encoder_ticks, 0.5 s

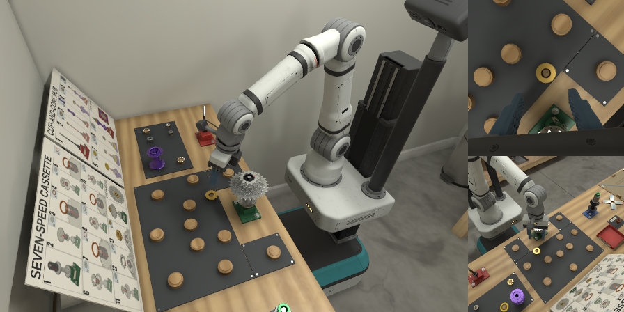R joints -14 7 108 -12 59 -115, 518 77 116, 16 -14 -98, -70 -71 -1, 56. Torso joints 320. Camera 721 701 762, -28 -70 -66, -94 35 3
1883,2129,3280,1910,2714,738,56,320

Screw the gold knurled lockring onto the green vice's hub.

1964,2223,3249,2043,2715,600,56,320
